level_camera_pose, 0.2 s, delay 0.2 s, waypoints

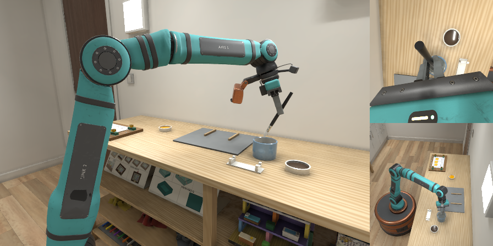R 358 148 786, 32 94 -11, -33 0 -94, 11. Base. Camera 1180, 0 23 97, 100 2 0
R590537446532594489467500406011 B500500500

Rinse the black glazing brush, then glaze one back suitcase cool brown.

R590537446532594489467500406000
